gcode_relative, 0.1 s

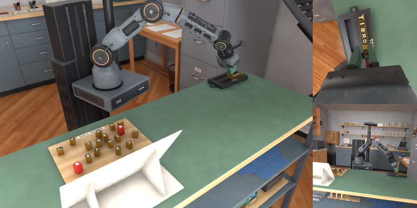R 554 385 940, 14 48 -87, 96 -28 0, 19. Base. Camera 975 -764 1442, -53 67 -51, 79 61 -2

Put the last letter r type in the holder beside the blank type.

G91 G1 X0.0 Y0.0 Z0.0 A0.0 B0.0 C0.0 S0.0
